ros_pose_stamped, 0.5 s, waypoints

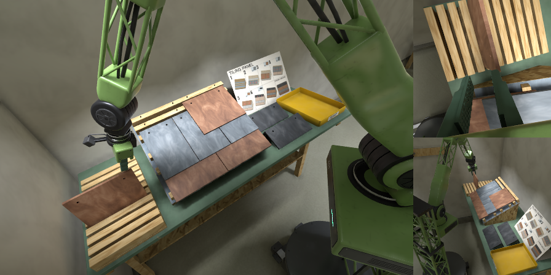R 835 212 245, 34 10 -94, 76 -61 21, 28. Camera 339 488 712, 37 -66 -65, -92 -36 -15
pose: {position: {x: 0.8355, y: 0.2118, z: 0.2451}, orientation: {x: 0.879, y: 0.441, z: 0.177, w: 0.031}}
gripper: {position: 0.0280}

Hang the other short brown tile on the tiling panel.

pose: {position: {x: 0.9316, y: 0.2682, z: 0.2020}, orientation: {x: 0.896, y: 0.444, z: 0.014, w: 0.000}}
